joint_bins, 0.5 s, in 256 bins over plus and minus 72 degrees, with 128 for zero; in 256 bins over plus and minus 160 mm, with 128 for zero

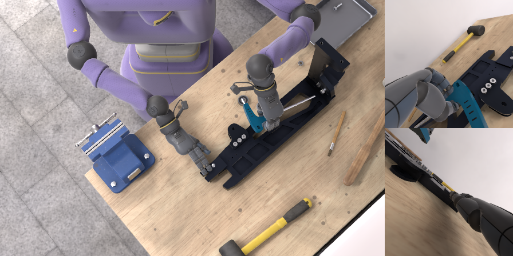R joints 92 -8 -93 55 -141 33 -126, 671 169 -12, 33 25 -91, 73 54 41, 26, tips 51 88 63, 26 129 85, 7 129 85. L joints 89 57 -55 99 57 -101 66, 586 383 106, -4 -12 -99, -82 -56 10, 11, tips 17 -25 105, 26 -51 106, 7 -51 106. Torso joints 241. Camera 1175 323 1672, -33 -9 -94, -4 100 -8

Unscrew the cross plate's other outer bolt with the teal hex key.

128 128 128 128 128 128 128 34 128 128 128 128 129 128 128 128 127 127 133 134 127 133 133 129 0 128 128 128 128 128 128 128 128 128 128
